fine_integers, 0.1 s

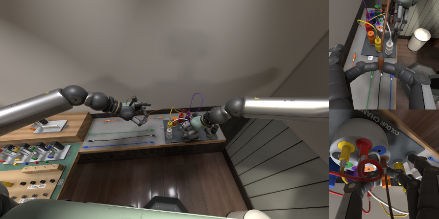R 541 -99 942, 28 45 -85, -76 65 9, 0, tips 0 -8 143, 23 54 151, 0 9 146, -23 53 150. L 502 132 1055, 20 -75 -63, -97 -22 -5, 5, tips 0 6 129, 23 -79 145, 0 -17 130, -23 -89 140. Base. Camera 134 8 1512, 69 6 -72, 8 -100 0
54065,-9857,94198,-10763,24167,4181,0,0,-762,14316,2303,5367,15065,0,907,14615,-2303,5326,15047,50171,13164,105456,18983,-15586,9578,494,0,554,12916,2303,-7929,14481,0,-1710,13026,-2303,-8890,14013,0,0,0

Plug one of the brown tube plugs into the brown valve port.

53932,-9935,94051,-10791,24231,4141,0,0,655,13602,2303,5285,14982,0,-1293,13499,-2303,5171,15051,50173,13165,105526,18985,-15593,9588,0,0,-1055,11576,2303,-7954,14467,0,1007,11195,-2303,-8915,13981,8,0,-4
